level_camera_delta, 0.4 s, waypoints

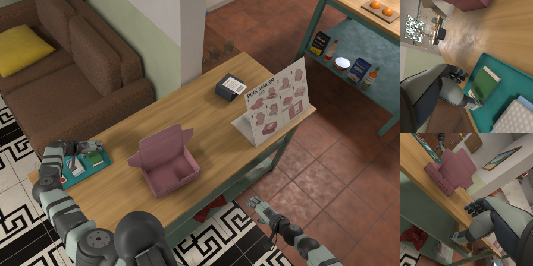R 263 1138 390, -18 94 29, -52 -35 78, 61, tips 12 2 104, 18 76 105, 3 76 105, -10 76 102. L -448 1252 700, -14 97 22, -85 0 -53, 62, tips 13 -3 105, 18 -77 105, 3 -78 105, -11 -79 102. Base. Camera 2120, 4 83 55, 100 -5 0

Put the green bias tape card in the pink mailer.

R500500501500500500501t500500500i500500500m500500500r500500500 L500520499500500500503t500502500i500499500m500500500r500500500 B500500500
